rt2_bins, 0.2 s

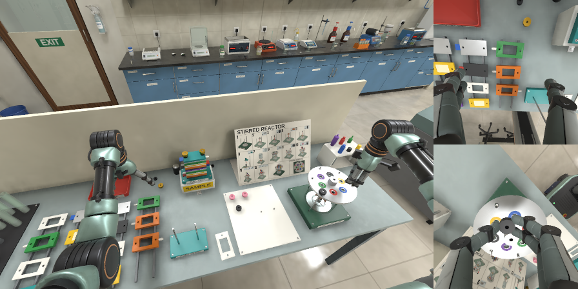R 436 -625 228, 0 1 -100, -70 71 1, 17, tips 0 -17 145, 12 17 146, -12 16 146. L 603 217 203, 0 0 -100, 0 -100 0, 126, tips 0 75 145, 12 -74 147, -12 -74 147. Base. Head -12 42. Camera 136 -20 795, 72 -16 -67, -21 -98 0

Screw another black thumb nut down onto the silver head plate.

0 126 111 120 127 127 150 251 128 128 128 128 128 128 128 128 128 128 128 128 128 128 128 0 128 128 128 128 128 128 128 128 128 128 128 128 128 128
